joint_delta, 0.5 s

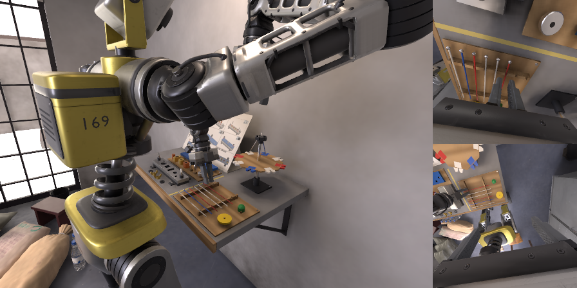R joints 133 54 -96 124 -43 101 83, 258 -179 395, -17 3 -98, -16 -99 0, 110. L joints 86 28 -121 110 -100 41 165, 339 26 44, -5 -34 -94, 99 -15 0, 14. Torso joints 465. Base. Camera -196 -496 454, 70 64 -32, 68 -73 3

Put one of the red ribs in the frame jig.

R499501499501499499500500 L432474527459445512520500 T501 B500500500
